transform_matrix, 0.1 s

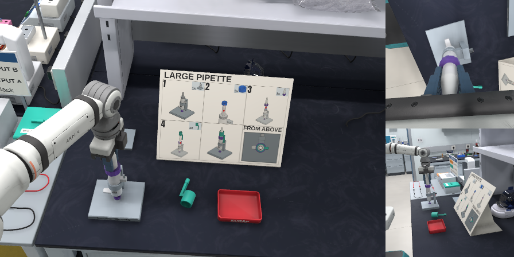R 529 -130 195, 0 0 -100, 100 -3 0, 26. Camera -37 -391 977, 68 7 -73, 16 -98 6
matrix: 0.032 0.999 -0.005 0.529 0.999 -0.032 -0.005 -0.130 -0.005 -0.004 -1.000 0.195; gripper: 0.026

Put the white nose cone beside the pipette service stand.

matrix: -0.426 0.905 -0.010 0.530 0.905 0.426 0.003 -0.130 0.007 -0.008 -1.000 0.198; gripper: 0.000
